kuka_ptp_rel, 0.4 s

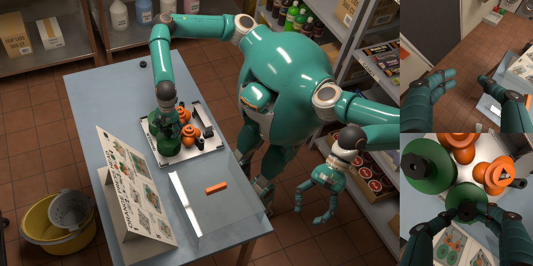R joints 101 52 -88 95 -78 80 119, 471 -124 120, -1 -1 -100, -56 83 0, 33, tips 0 -26 145, 12 25 146, -12 24 146. L joints 76 119 -45 112 -86 71 -49, 425 503 379, 64 20 -74, 31 -95 1, 39, tips 0 29 146, 12 -27 147, -12 -27 147. Torso joints 486. Base. Camera 984 696 1376, -39 -47 -79, -80 60 3

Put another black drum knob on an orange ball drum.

R: PTP_REL {A1 2.93, A2 10.58, A3 2.28, A4 14.05, A5 -8.00, A6 -4.07, A7 -2.10}
R: GRIP(49.8)
R: SET_thumb({thumb_x 0.0, thumb_y -7.6, thumb_z 0.1})
R: SET_index({index_x 0.0, index_y 6.6, index_z -0.1})
R: SET_middle({middle_x 0.0, middle_y 6.3, middle_z 0.0})
L: PTP_REL {A1 0.05, A2 -0.01, A3 0.11, A4 0.14, A5 -0.04, A6 0.14, A7 0.14}
L: GRIP(39.9)
